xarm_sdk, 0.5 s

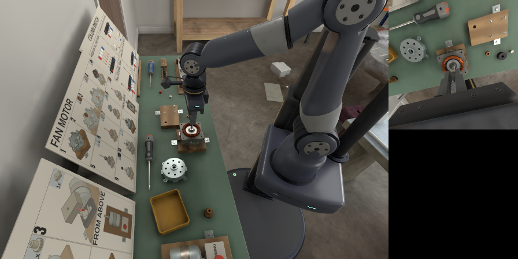R 101 -377 126, 0 1 -100, -86 -51 -1, 13. Base. Camera 592 -210 652, -63 -20 -75, -36 93 5
arm.set_servo_cartesian([101.1, -377.4, 125.9, -179.7, 0.3, -59.4])
arm.set_gripper_position(99)
base.move(0.0, 0.0, 0.0)

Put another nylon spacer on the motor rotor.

arm.set_servo_cartesian([101.1, -377.4, 90.1, -179.7, 0.2, -59.4])
arm.set_gripper_position(4)
base.move(0.2, 0.1, 0.0)
